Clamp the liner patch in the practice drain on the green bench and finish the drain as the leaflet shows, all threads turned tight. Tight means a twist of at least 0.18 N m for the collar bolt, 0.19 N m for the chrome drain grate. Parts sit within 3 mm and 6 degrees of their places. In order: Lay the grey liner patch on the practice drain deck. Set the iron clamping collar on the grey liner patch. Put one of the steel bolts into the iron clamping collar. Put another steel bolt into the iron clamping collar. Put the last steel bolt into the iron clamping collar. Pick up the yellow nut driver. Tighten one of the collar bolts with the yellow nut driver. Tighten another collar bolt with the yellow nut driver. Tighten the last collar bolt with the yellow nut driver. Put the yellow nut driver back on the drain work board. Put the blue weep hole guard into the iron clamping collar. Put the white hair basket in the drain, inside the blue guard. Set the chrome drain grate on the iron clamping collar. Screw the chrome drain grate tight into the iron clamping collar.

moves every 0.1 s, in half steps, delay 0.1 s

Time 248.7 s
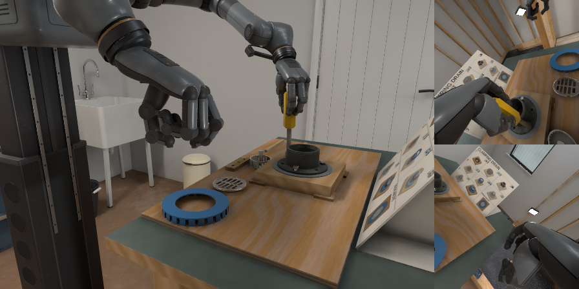C516 R486530351500600500597500475009t517529607i525564609m506544575r487540567e399434316 L545534455501600500479500598019t517471623i525437624m506434624r487458558e491447539

L498502502500570502500t501479493i499509497
L499502506502588502500r500499499e538534455
L501502506502606502500
L506502505502614500500
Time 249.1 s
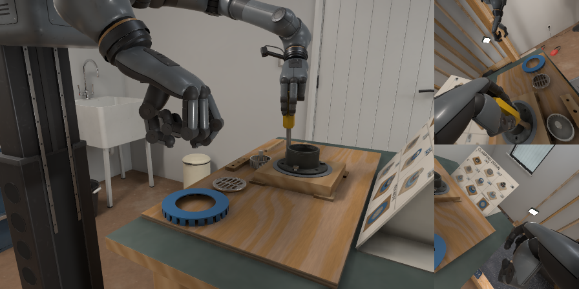C516 R486530351500600500597500475009t517529607i525564609m506544575r487540567e399434316 L545534456501600500536500593019t517471623i525437624m506434624r486457556e499454531

L506500505502618500500
L508500505504616500500e545524408
L508500503504604500500e536512415
L504500500504564500500
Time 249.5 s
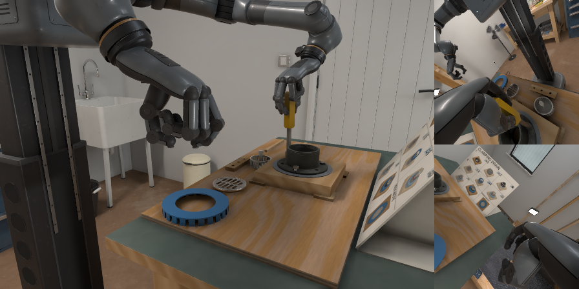C516 R486530351500600500597500475009t517529607i525564609m506544575r487540567e399433316 L546534457501600499594500535019t517471623i525437624m506434624r486457556e508460513

hold
L500500504502504500500
hold
hold
